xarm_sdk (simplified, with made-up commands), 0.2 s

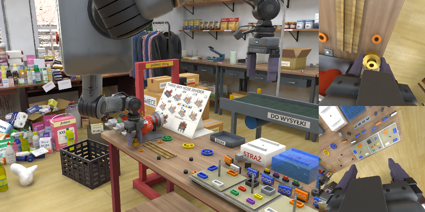R 529 -78 453, 0 0 -100, 0 -100 0, 94. L 245 529 34, 0 0 -100, -94 -34 0, 49. Base. Camera -109 -877 606, 32 91 -25, 94 -34 -2
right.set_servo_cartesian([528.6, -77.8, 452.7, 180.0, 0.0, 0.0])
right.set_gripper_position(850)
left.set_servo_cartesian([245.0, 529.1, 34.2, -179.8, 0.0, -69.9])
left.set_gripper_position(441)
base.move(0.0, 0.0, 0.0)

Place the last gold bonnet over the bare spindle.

right.set_servo_cartesian([529.1, -77.6, 452.9, 180.0, 0.0, 0.0])
left.set_servo_cartesian([247.1, 530.2, 82.8, -179.7, 0.0, -61.8])
left.set_gripper_position(351)
base.move(0.0, 0.2, 0.0)
